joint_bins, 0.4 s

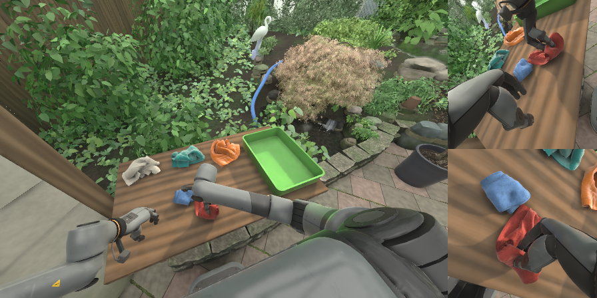R joints 19 24 -52 101 30 -93 66, 406 -45 51, -60 10 -79, 78 -13 -61, 10, tips 16 27 125, 24 53 125, 6 53 126, -13 49 121. L joints 44 88 -97 134 9 -29 61, 374 191 125, -6 6 -100, -76 64 9, 44, tips 17 -16 123, 26 -77 125, 6 -77 125, -15 -77 121. Torso joints 771. Base. Camera 125 -26 746, 64 -23 -73, -33 -94 0

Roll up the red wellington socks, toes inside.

160 111 135 75 175 113 84 0 128 128 128 128 128 128 128 128 128 128 128 128 128 128 128 128 128 128 128 119 128 128 128 128 128 128 128 128 128 128 128 128 128 128 128 128
